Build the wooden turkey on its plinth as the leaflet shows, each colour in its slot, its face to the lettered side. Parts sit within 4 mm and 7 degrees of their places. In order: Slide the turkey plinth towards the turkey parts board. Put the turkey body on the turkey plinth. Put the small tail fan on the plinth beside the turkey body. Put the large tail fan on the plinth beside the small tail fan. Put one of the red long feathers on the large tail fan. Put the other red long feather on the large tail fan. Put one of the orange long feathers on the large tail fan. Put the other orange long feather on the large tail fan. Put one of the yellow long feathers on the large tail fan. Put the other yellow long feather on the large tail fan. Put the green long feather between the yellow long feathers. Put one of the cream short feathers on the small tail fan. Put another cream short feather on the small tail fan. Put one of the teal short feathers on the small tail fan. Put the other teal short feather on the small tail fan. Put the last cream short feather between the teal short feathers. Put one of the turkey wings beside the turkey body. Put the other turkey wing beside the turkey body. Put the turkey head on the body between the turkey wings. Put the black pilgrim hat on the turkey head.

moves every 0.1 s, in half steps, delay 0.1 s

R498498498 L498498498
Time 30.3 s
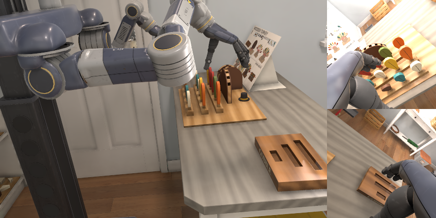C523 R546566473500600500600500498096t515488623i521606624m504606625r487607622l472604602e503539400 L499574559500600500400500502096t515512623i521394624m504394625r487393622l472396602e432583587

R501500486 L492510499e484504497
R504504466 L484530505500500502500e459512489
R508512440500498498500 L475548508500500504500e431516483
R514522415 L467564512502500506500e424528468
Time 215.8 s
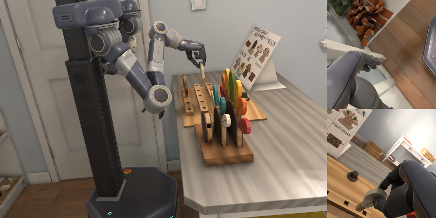C523 R535585554530595501595470501001t515534624i516556625m507544563r490541557l478541551e486600501 L464689666458591506410458512096t515512623i521394624m504394625r487393622l472396602e402596638

R505454402498500504500r500501499
R505454402498500504500
R505452402500500504500
R505452402500500504500e488470449
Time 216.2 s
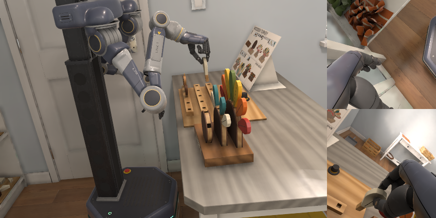C523 R537575532527596501596472502001t515534624i516556625m507545563r490542556l478541551e484597490 L464689666458591506410458512096t515512623i521394624m504394625r487393622l472396602e402596638

R505452404e479454428
R505450404500498504500e466440411
R505452402500498504500e452434410
R505456402500500504500e444440422
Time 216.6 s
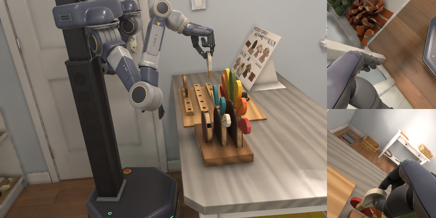C523 R538564510525597501597475503001t515534624i516556625m507545563r490542556l478541551e479587475 L464689666458591506410458512096t515512623i521394624m504394625r487393622l472396602e402596638

R503470400e446462448
R506482396500500502500e454488473
R505506398500498502500e459510489
R505532406500498502500
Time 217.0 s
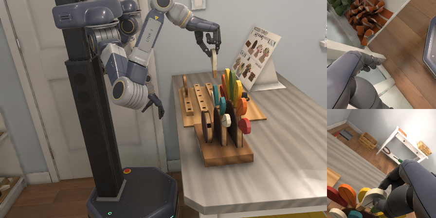C523 R539559488522598501597478503001t515534624i516556625m507545563r490542556l478541551e467578462 L464689666458591506410458512096t515512623i521394624m504394625r487393622l472396602e402596638

R503560424500500502500t503514495i501489496r499501500
R502576446498500502500
R500568472498500502500
R499550492
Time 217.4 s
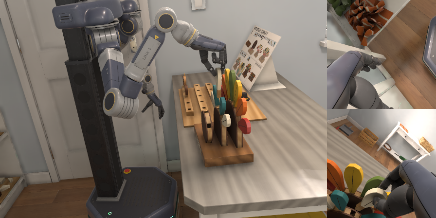C523 R540573472520598501598480504001t516534624i516556625m507545563r490543556l478541551e459587465 L464689666458591506410458512096t515512623i521394624m504394625r487393622l472396602e402596638

R498526502
hold
hold
R500500500
R500504500498500500500
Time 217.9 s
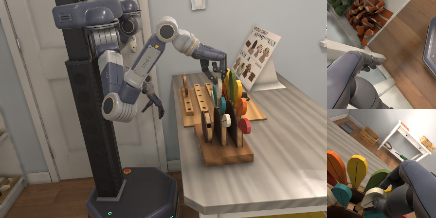C523 R540577472520598501598480504001t516534624i516556625m507545563r489543556l478541551e456592468 L464689666458591506410458512096t515512623i521394624m504394625r487393622l472396602e402596638

R500508502
R498508502
R498508502
R498510502
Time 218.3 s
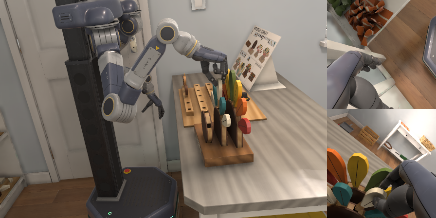C523 R540579472520598500598480504001t516534624i516556625m507545563r489543556l478541551e456593469 L464689666458591506410458512096t515512623i521394624m504394625r487393622l472396602e402596638

R498510502
R498510500
R498508500
R500508500
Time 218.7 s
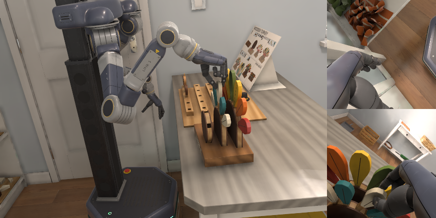C523 R540582472520598500598480505001t516534624i516556625m507545563r489543556l478541551e455595470 L464689666458591506410458512096t515512623i521394624m504394625r487393622l472396602e402596638

R500510502
R498510502
R498510502
R498510502e490502501
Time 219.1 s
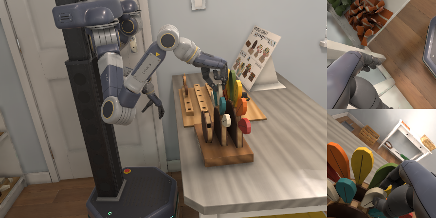C523 R540584472520598500598480504001t516534624i516556625m507545563r489543556l478541551e454596472 L464689666458591506410458512096t515512623i521394624m504394625r487393622l472396602e402596638

R498510502e490502501
R498508500e496506506
R498508500
hold
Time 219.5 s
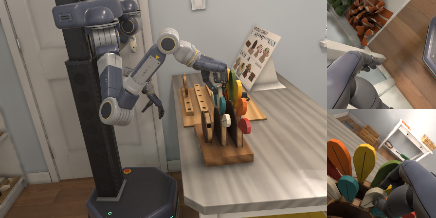C523 R540586472520598500598480505001t516534624i516556625m507545563r489543556l478541551e452597472 L464689666458591506410458512096t515512623i521394624m504394625r487393622l472396602e402596638

R498498500
R500498500
hold
hold
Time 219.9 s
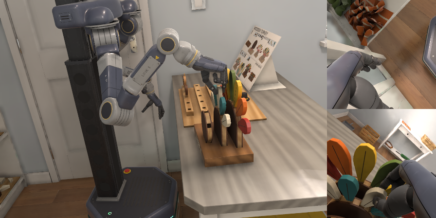C523 R540587472520598500598480505001t516535623i516557625m507545563r489543556l478541551e452598473 L464689666458591506410458512096t515512623i521394624m504394625r487393622l472396602e402596638

Rt501512496i502487496
hold
Rt501511497i502488496
R498500502t500505499i501495498
R498502502t500500499i500501500
Rt500499500i500502500
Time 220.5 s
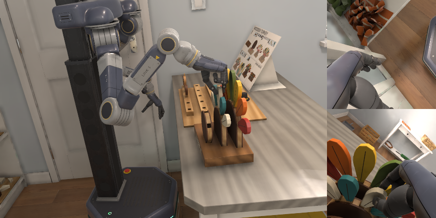C523 R540586472520598500598480505002t516534624i516557625m507545563r489543556l478541551e453597472 L464689666458591506410458512096t515512623i521394624m504394625r487393622l472396602e402596638

R500500500t500497500i499503500
R498496500t500496500i499504499
R498490500t500490500i499511500m500500502r500499502l500499502
R496474502t500493500m500499507r500498506l501498505
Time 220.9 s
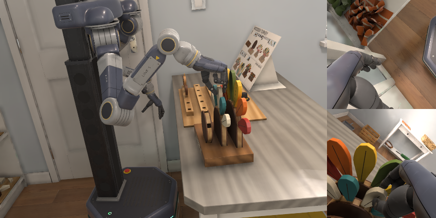C523 R540587472520598500598480505006t516531624i516560625m507545563r489543556l478541551e453598473 L464689666458591506410458512096t515512623i521394624m504394625r487393622l472396602e402596638

R492458503m500500506r500499504l500499504
R486464525t500498501m500500503r501497504
R482484557498500498500m500499504r501498504l500500502
R478496583
